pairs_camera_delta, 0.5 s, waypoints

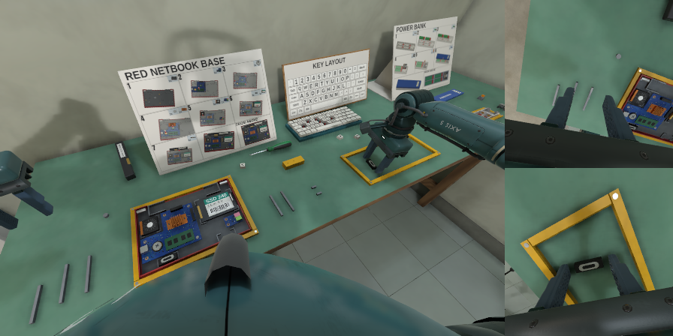R 393 -19 644, -1 67 74, -18 -73 66, 57. L -413 86 365, 0 67 74, 85 -38 35, 43. Base. Head -5 48. Camera 1301, 0 -67 -74

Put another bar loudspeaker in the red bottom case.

R: position x=+0 y=+0 z=+0 grip=-16 | L: position x=+0 y=+0 z=+0 rotation rx=+0.0 ry=+0.3 rz=+0.8 | base forward=+0 left=+0 turn_left=+0.0
